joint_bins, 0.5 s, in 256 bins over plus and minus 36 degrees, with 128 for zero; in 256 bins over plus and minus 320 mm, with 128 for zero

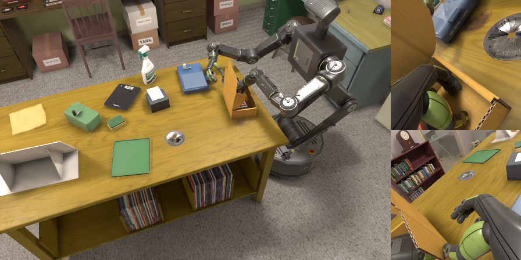R joints 42 18 1 74 77 -89 10, 561 -152 886, -31 80 -51, 93 36 0, 45, tips 15 16 124, 24 77 125, 7 77 125, -10 41 66, -21 39 60. L joints 71 15 -86 100 40 -71 57, 470 -69 778, 2 2 -100, -85 52 -1, 37, tips 15 -20 124, 24 -74 126, 6 -71 125, -10 -40 66, -21 -39 60. Torso joints 313. Base. Camera 1122 1221 2125, -18 -62 -76, -95 31 -3

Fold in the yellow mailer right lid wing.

118 126 126 148 129 125 135 133 128 128 128 128 128 128 128 128 128 128 128 128 128 128 128 125 128 125 127 126 126 128 96 128 128 128 128 129 128 128 128 128 128 128 128 128 128 128 128 128 128 128
